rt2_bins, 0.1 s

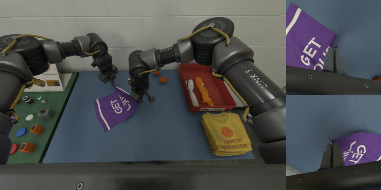R 499 15 942, 15 1 -99, -81 57 -12, 3. L 628 198 944, 16 0 -99, 76 -64 12, 2. Base. Head 0 54. Camera 123 0 1510, 58 0 -81, 0 -100 0

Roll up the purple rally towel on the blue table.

0 133 125 137 126 127 137 251 124 130 137 126 126 140 252 128 128 128 128 128
